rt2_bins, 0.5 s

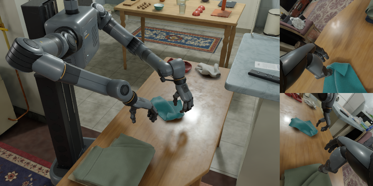R 434 -270 900, -1 0 -100, 84 54 -1, 60, tips 17 8 124, 27 85 125, 6 85 125, -16 85 121. L 593 -44 808, -19 16 -97, -74 62 25, 35, tips 17 -21 123, 26 -73 124, 6 -73 124, -15 -73 121. Base. Camera 586 -1157 1657, -15 81 -57, 99 17 -1

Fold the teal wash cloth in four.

0 128 128 129 128 128 128 96 128 128 128 128 128 128 128 128 128 128 128 128 126 180 159 111 109 147 161 128 128 128 128 128 128 128 128 128 128 128 128 128 128 128
